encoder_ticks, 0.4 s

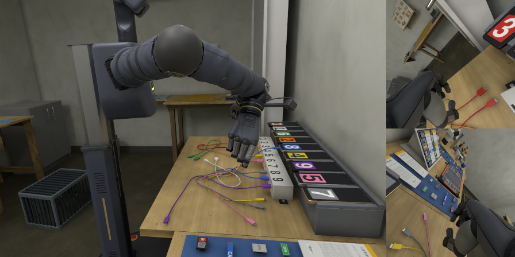R joints 108 64 -124 112 -96 108 -27, 385 -412 148, -18 7 -98, -36 -93 0, 6, tips 17 32 106, 18 62 108, 6 44 74, -10 40 66, -21 39 59. L joints 94 13 -116 82 -94 102 -35, 520 138 99, -19 3 -98, -15 -99 0, 9, tips 17 -30 106, 18 -64 108, 6 -43 74, -10 -40 66, -22 -39 59. Torso joints 709. Base. Camera 207 -1006 432, 7 96 -28, 99 -9 -5
3274,2782,634,3320,958,3281,1736,6,17,32,106,18,62,108,6,44,74,-10,40,66,-21,39,59,3113,2198,725,2980,984,3210,1651,9,17,-30,106,18,-64,108,6,-43,74,-10,-40,66,-22,-39,59,709,0,0,2048

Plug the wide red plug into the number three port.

3269,2780,632,3319,955,3276,1738,7,17,31,106,18,62,108,6,43,74,-10,40,65,-21,40,59,3039,2183,710,2918,948,3173,1672,9,18,-30,107,18,-64,108,6,-43,74,-10,-40,66,-21,-39,59,712,0,0,2048
